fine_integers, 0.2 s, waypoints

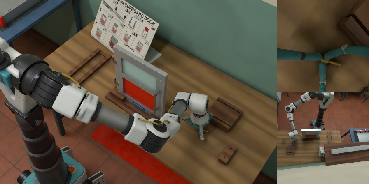R 557 -547 -13, 18 -4 -98, 21 -97 8, 9, tips 0 -9 166, 10 4 167, -12 6 167. Base. Camera -393 -916 1569, 48 38 -79, 62 -78 0
55693,-54672,-1300,30458,3404,2723,930,0,-930,16642,972,410,16730,-1176,623,16698,0,0,0

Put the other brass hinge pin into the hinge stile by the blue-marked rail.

55675,-54608,588,30444,3443,2727,0,0,-777,16505,272,359,16430,-477,419,16348,0,-9,0
